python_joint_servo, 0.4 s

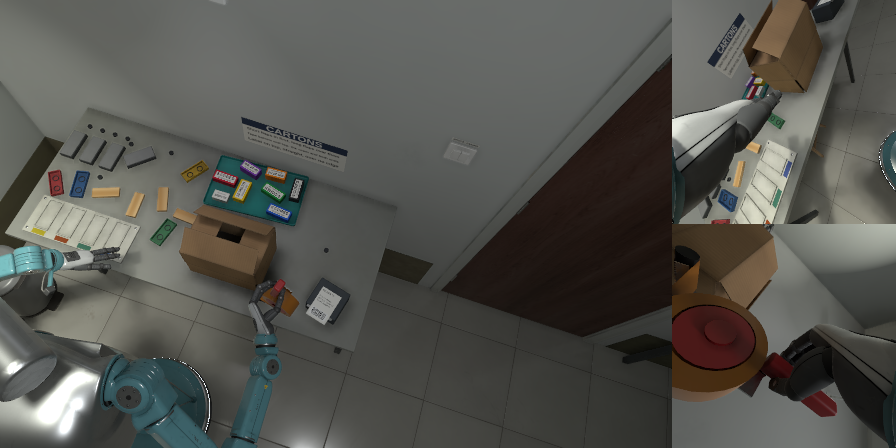R joints -51 40 39 119 1 21 -29, 363 -492 360, 90 -44 0, 43 89 17, 16, tips 15 30 124, 21 61 125, 4 62 125. L joints 40 42 -58 126 43 -76 24, 365 112 217, -9 8 -99, -71 69 12, 30, tips 55 -104 74, 27 -144 96, 4 -154 102. Torso joints 435. Base. Camera -32 -604 1758, 41 -2 -91, 13 -99 8
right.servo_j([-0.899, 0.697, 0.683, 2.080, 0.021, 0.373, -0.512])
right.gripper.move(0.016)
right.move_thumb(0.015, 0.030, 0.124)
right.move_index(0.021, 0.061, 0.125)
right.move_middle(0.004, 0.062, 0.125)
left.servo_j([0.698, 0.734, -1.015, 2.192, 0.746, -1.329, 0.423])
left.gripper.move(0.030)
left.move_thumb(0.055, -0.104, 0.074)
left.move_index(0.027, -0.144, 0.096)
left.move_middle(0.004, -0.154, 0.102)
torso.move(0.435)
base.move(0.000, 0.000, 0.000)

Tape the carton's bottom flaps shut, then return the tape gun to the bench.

right.servo_j([-0.901, 0.673, 0.711, 2.103, -0.020, 0.379, -0.467])
right.gripper.move(0.001)
right.move_thumb(0.016, 0.056, 0.114)
right.move_index(0.020, 0.046, 0.119)
right.move_middle(0.005, 0.052, 0.121)
left.servo_j([0.687, 0.729, -0.982, 2.224, 0.735, -1.362, 0.422])
left.move_thumb(0.055, -0.104, 0.075)
left.move_index(0.027, -0.144, 0.097)
left.move_middle(0.004, -0.153, 0.102)
torso.move(0.394)
